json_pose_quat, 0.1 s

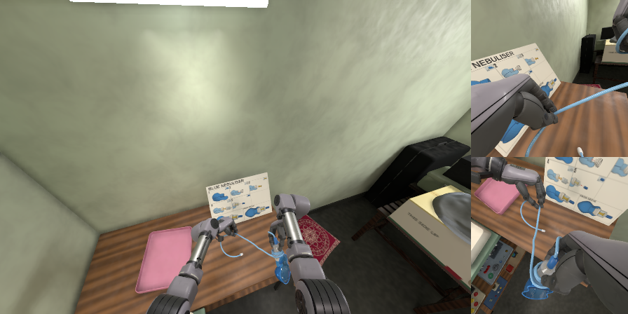R 544 -146 279, -76 1 -65, 59 42 -69, 27, tips 13 29 124, 23 71 125, 5 72 126, -12 43 56, -28 40 51. L 633 52 174, -6 -48 -87, -94 33 -12, 0, tips 15 -36 126, 21 -53 126, 5 -50 127, -11 -47 122, -28 -49 109. Base. Head 6 40. Camera 245 9 1028, 76 8 -64, 10 -99 0
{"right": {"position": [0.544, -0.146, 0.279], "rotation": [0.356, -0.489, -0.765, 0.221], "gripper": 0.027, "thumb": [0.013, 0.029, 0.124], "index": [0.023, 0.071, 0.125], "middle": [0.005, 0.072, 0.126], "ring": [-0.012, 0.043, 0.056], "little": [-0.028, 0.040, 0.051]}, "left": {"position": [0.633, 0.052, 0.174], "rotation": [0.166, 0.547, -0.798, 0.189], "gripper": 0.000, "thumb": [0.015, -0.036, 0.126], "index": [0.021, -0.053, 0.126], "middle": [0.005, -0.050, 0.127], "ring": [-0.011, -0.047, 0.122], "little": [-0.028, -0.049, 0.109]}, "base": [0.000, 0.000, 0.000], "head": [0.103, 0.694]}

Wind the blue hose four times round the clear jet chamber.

{"right": {"position": [0.511, -0.116, 0.249], "rotation": [0.445, -0.496, -0.728, 0.162], "gripper": 0.013, "thumb": [0.021, 0.073, 0.101], "index": [0.021, 0.048, 0.117], "middle": [0.005, 0.046, 0.115]}, "left": {"position": [0.624, 0.071, 0.150], "rotation": [0.161, 0.568, -0.784, 0.191], "thumb": [0.016, -0.049, 0.122], "index": [0.020, -0.044, 0.123], "middle": [0.005, -0.045, 0.125], "ring": [-0.010, -0.047, 0.122], "little": [-0.029, -0.049, 0.109]}, "head": [0.101, 0.694]}
